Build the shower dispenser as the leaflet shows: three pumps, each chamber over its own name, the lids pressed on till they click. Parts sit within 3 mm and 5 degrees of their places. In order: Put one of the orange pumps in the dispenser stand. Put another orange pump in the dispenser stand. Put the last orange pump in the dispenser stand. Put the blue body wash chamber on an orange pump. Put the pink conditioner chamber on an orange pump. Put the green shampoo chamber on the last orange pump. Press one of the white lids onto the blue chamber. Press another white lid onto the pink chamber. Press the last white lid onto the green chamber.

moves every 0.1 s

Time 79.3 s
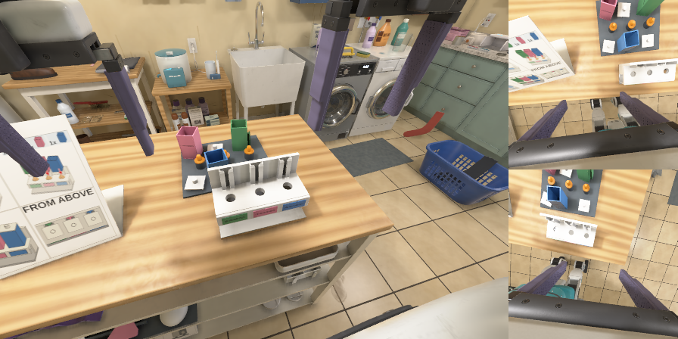C544 R536540320500600500595500531128e599482279 L441549306500600500595500532128e394494249 E482544

hold
L498496500500499500500
L494489500500497500489
L481484499500494500500
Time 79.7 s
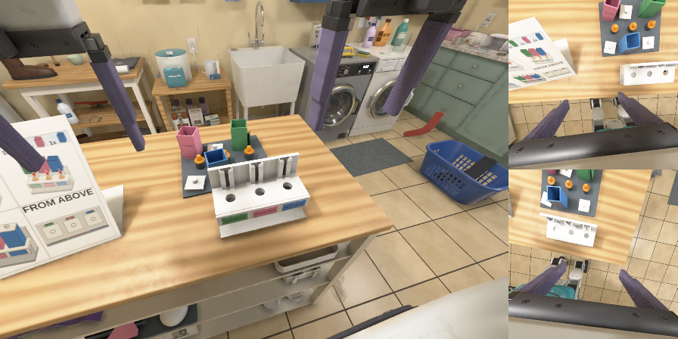C544 R536540320500600500595500531128e598482279 L439546306500600500594500535117e394493248 E482544

L465484499500491500481
L454487499500488500500
L450491498500487500478e486503482
L449494498500486500500e487503483
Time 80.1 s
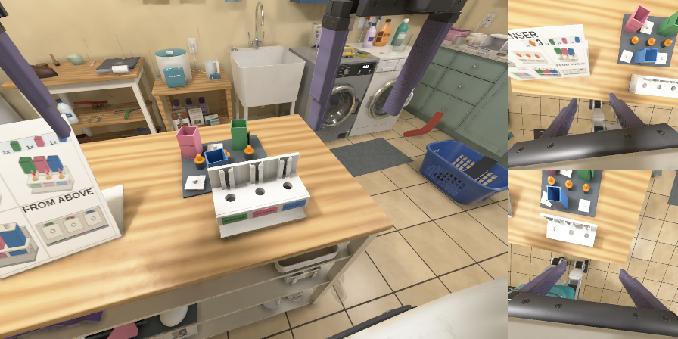C544 R536540320500600500595500531128e599482279 L422541305501600500587499549077e388495241 E482544

L449495499500485501478e488505486
L449497499500484501500e489506489
L449499499500484501484e490506490
L449500498500485500500e492506492
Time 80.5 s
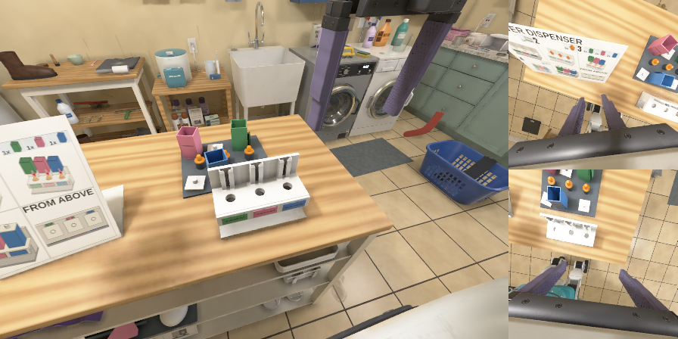C544 R536540320500600500595500531128e599482279 L396539304501600500571499571040e383498236 E482544

L449501498500485500494e493506494
L449500499500485501500e496505498
L449500499500486501500e498504501
L451500499500487501500e499503504
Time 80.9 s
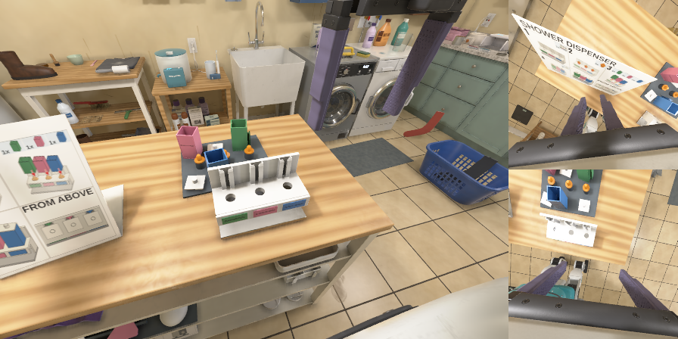C544 R536540320500600500595500531128e599482279 L376539304501600500555499583034e380500234 E482544

L454500499500489501500e501502507
L464500499500492501500
L477500500500495501500
L488500501
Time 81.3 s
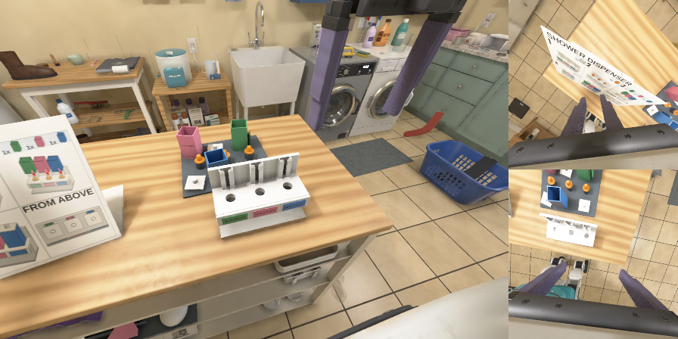C544 R536540320500600500595500531128e599482279 L360539303501600500544499590034e381501237 E482544

L496500501500499501500
hold
L500500500500500501500
hold
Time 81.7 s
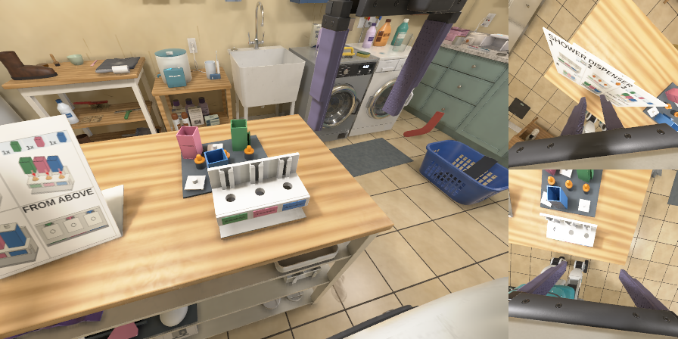C544 R536540320500600500595500531128e599482279 L359539303500600500543500590034e381501238 E482544

hold
B500500497
B500500490
B500500480
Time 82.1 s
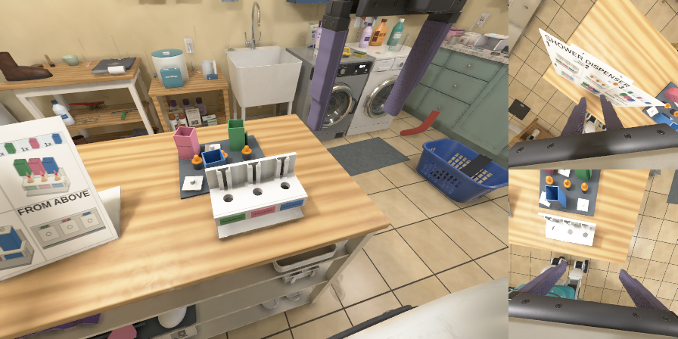C544 R536540320500600500595500531128e599482280 L359539303500600500543500590034e381501238 E482544

R501500500 L501500501 B501500470
B501500461
L501500502 B501500453
R501500500 B501500445
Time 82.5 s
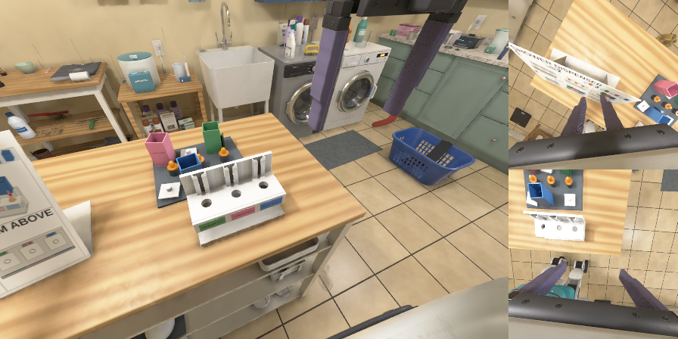C544 R536540320500600500595500531128e597482281 L359539304500600500543500590034e381501235 E482544

B501500438
B501500433
B501500429
B501500425
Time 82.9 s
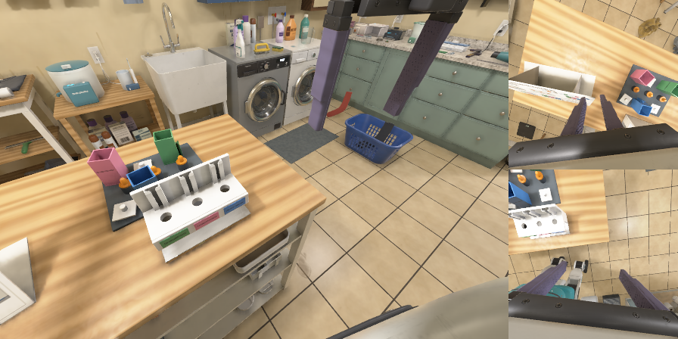C544 R536540320500600500595500531128e599482279 L359539304500600500543500590034e382501238 E482544

L501500501 B502500422
B502500421
B502500422
B501500424
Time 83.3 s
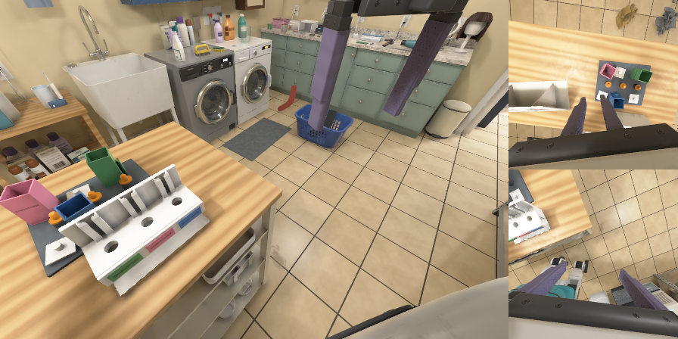C544 R536540320500600500595500531128e597482282 L359539304500600500543500590034e381501235 E482544

B501500426
B501499430
B501500436
B501500443
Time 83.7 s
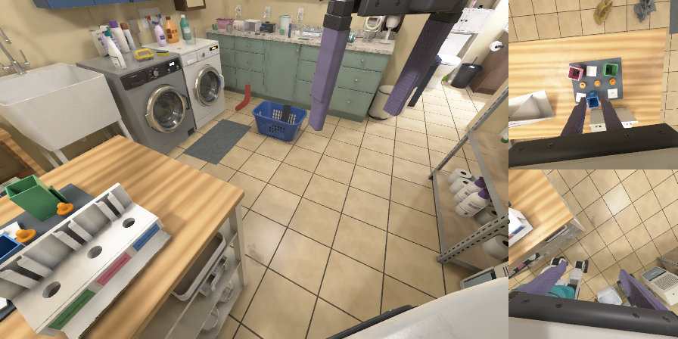C544 R536540320500600500595500531128e597482281 L359539304500600500543500590034e381501236 E482544

L499500499 B501500449
B501500457
L499499499 B501500466
B501500476
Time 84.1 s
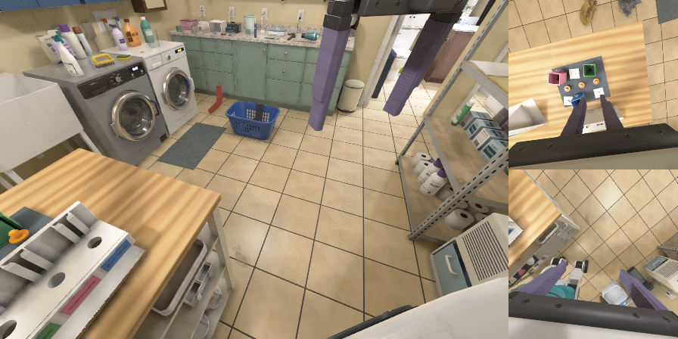C544 R536540320500600500595500531128e598482280 L359539304500600500543500590034e381501237 E482544

R499500500 B500500486
R498500500 L499501499 B500500494
hold
hold
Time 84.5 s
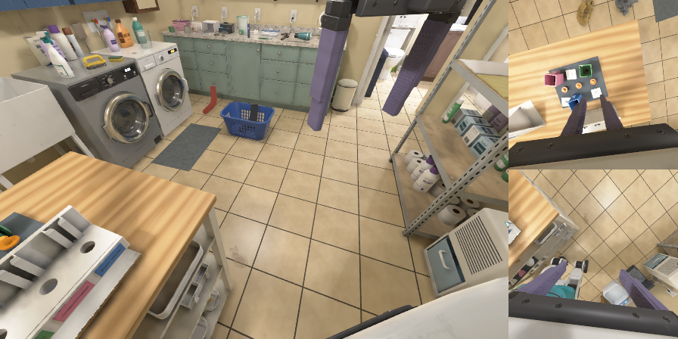C544 R536540320500600500595500531128e599482279 L359539303500600500543500590034e381501238 E482544

hold
hold
E502500
E517499
E543498
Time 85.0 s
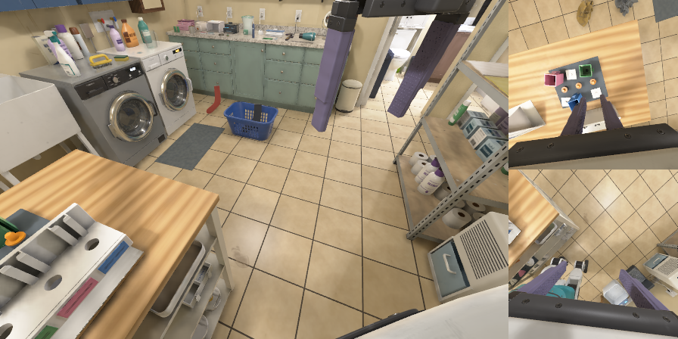C544 R539540319500600500596500528128e600482276 L362539309500600500547500588034e382501242 E484544

E575496
E605494
E630493
E646492
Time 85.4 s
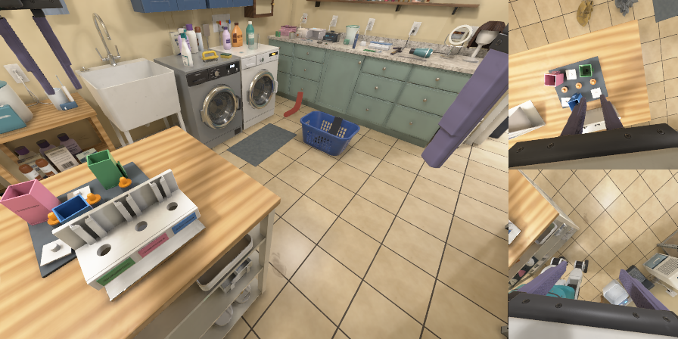C543 R574540291500600500598500482128e609482225 L411540361500600500582500558034e399502293 E511542

E652491
E648491
E634492
E611494
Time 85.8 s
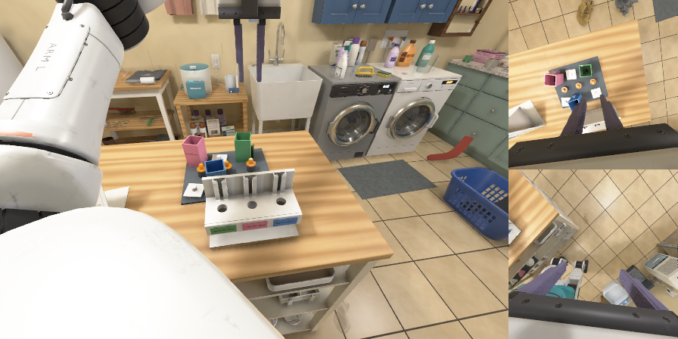C540 R595541234500600500568500427128e583483160 L505540387500600500600500498034e455502340 E547540

E580496
hold
hold
hold
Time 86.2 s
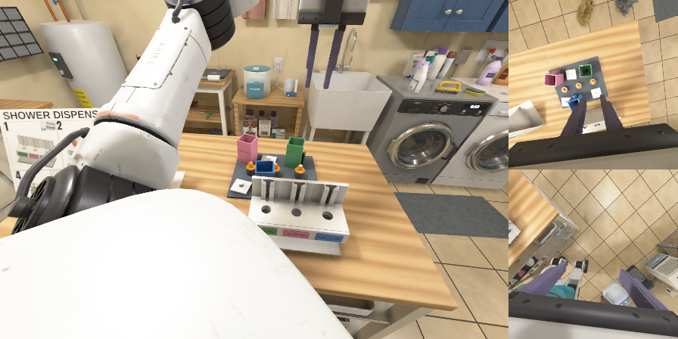C540 R593541213500600500551500414128e567483144 L538541382500600500597500477034e479503347 E559540

hold
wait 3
E498500
E480502
E449505
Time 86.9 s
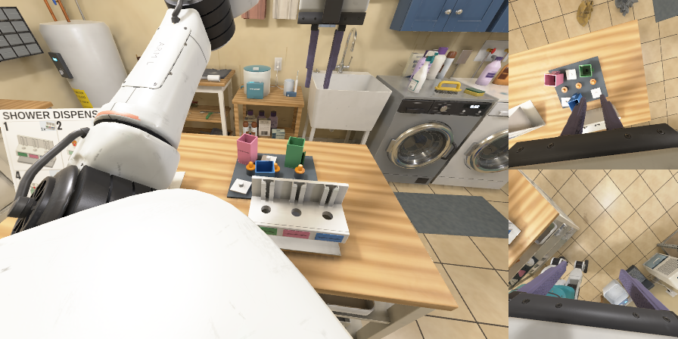C540 R593541215500600500553500415128e568483145 L535541383500600500598500479034e477503346 E558540

E417508
E395509
E391509
E407508
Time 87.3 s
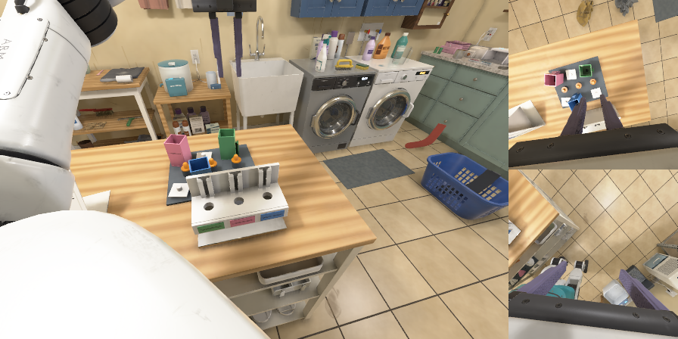C542 R592541254500600500582500443128e596483179 L473540386500600500598500519034e433502329 E535542

E438506
hold
hold
hold
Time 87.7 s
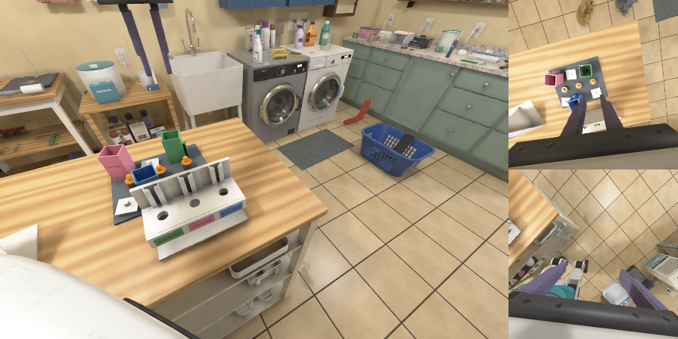C543 R585540273500600500592500461128e605482201 L441540377500600500592500539034e414501313 E523543

hold
hold
hold
L500507500
L499516500
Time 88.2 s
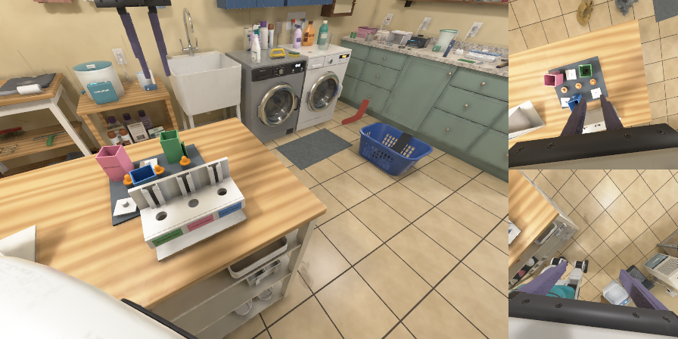C543 R585540274500600500592500462128e605482202 L440541377500600500592500540034e413502313 E523543

L499529501
L500539501
L500545500
L500546500e484516499
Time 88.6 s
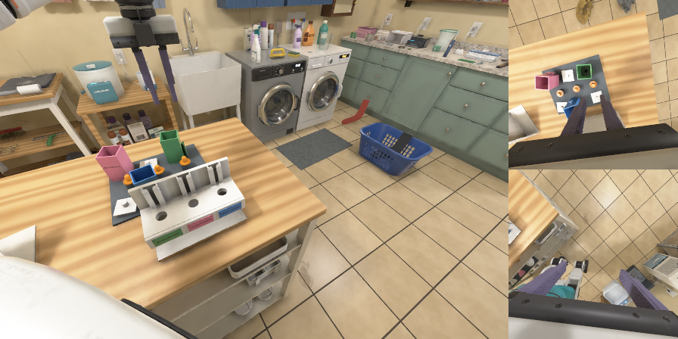C543 R585540274500600500592500462128e605482202 L440559377500600500592500540034e406509313 E523543

L499546500e487515499
L500546500e489516500
L500545500
L500541500
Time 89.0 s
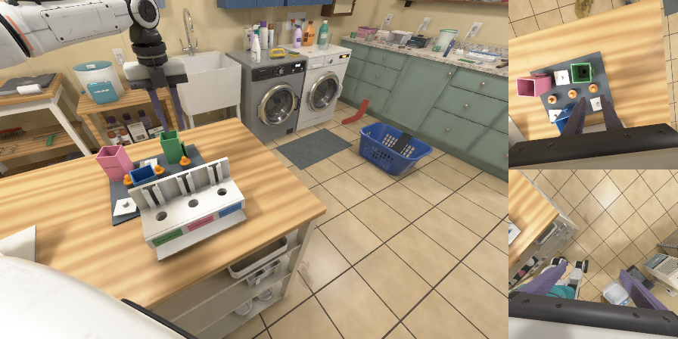C543 R585540274500600500592500462128e605482202 L440580377500600500592500540034e401516313 E523543

L500531500
L500521500
L500511500
hold
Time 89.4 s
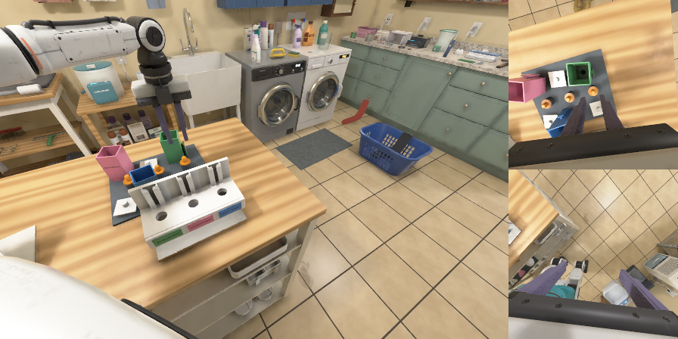C543 R585540274500600500592500462128e605482202 L440588377500600500592500540034e400520314 E523543

hold
hold
L500506500
L500514500
L499525500
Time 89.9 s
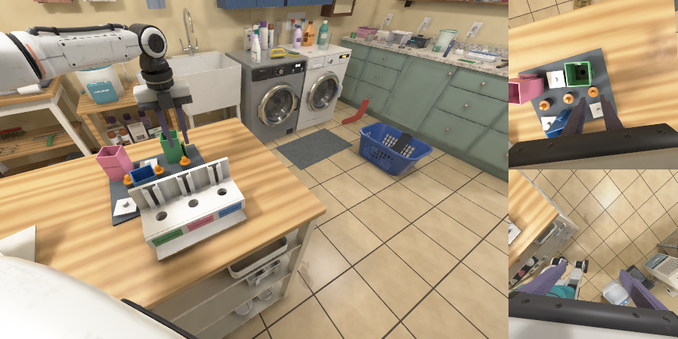C543 R585540274500600500592500462128e605482202 L440591377500600500592500540034e399522314 E523543

L500533500e500508502
L500534500
L500528500
L500521500
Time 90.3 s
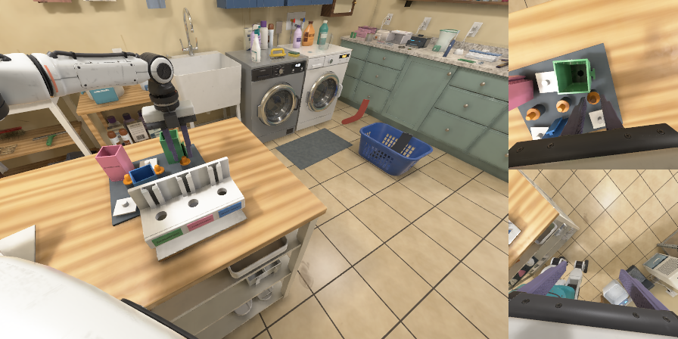C543 R585540274500600500592500462128e605482202 L440605377500600500592500540034e400525315 E523543

L500513500
L500506500
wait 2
L500499500500500500473
hold
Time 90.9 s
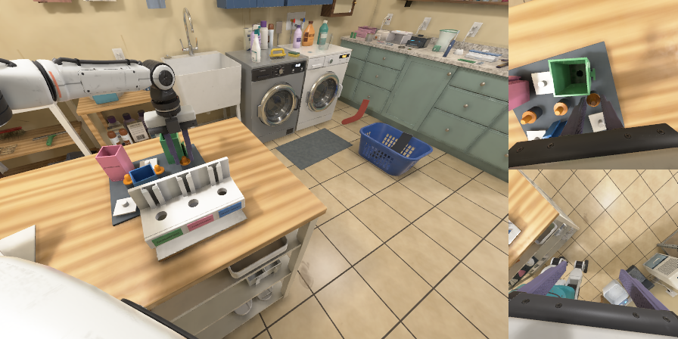C543 R585540274500600500592500462128e605482202 L440608377500600500592500540034e400527315 E523543

hold
hold
hold
hold
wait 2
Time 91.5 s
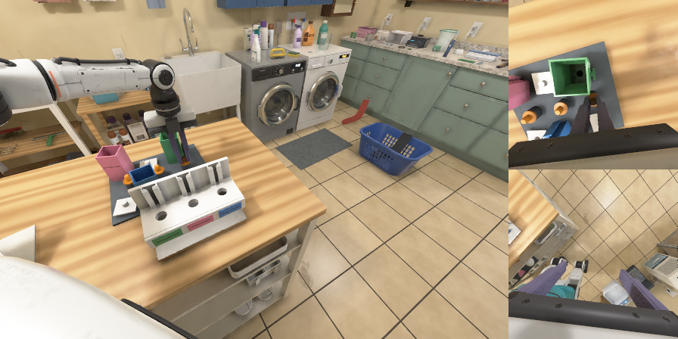C543 R585540274500600500592500462128e605482202 L440608377500600500592500540015e399527315 E523543

L500492500
L500483500
L500474500
L501468499
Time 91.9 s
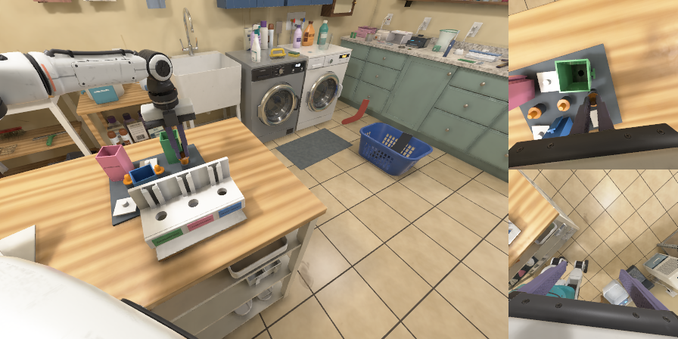C543 R585540274500600500592500462128e605482202 L440601377500600500592499540015e399525314 E523543

L504460496e502484498
L508454492e502480496
L514455484
L519460477
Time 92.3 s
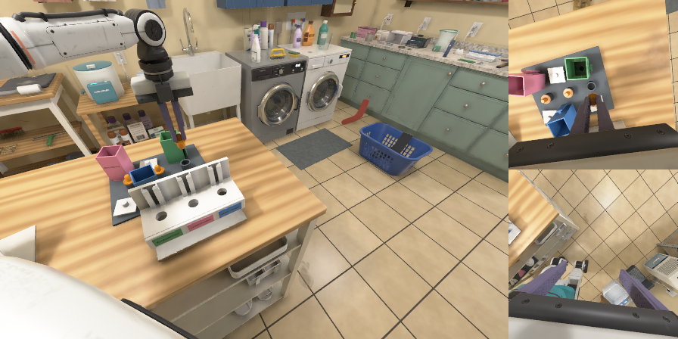C543 R585540274500600500592500462128e605482202 L443582373500600500592500540015e399518312 E523543

L524466472
L528473468
L531481465e503486496
L532486463
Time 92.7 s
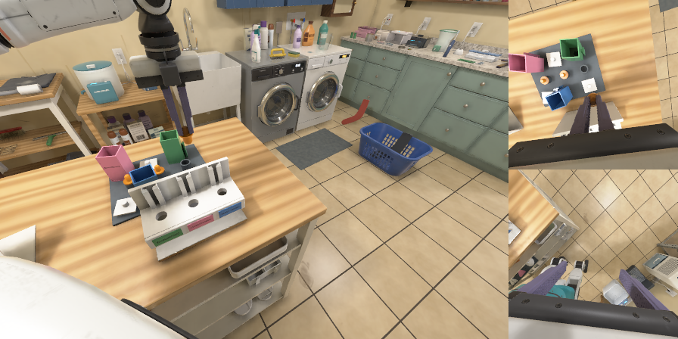C543 R585540274500600500592500462128e605482202 L454570361500600501592500540015e399512310 E523543

L533490461
L533495461
L534499462
L532502464e512490503
